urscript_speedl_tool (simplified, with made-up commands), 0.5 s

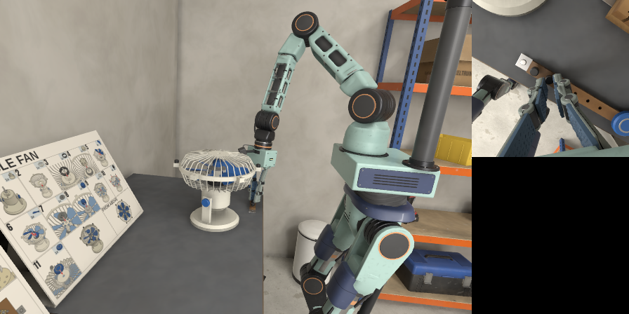R 100 411 991, -7 100 -7, -65 1 76, 13. Base. Camera 449, 2 26 97, 100 -7 0

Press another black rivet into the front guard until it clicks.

speedl(in_tool([0.005, 0.001, -0.019, 0.00, 0.00, 0.00]), a=5)
rq_move(255)
set_base([0.000, 0.000, 0.000])
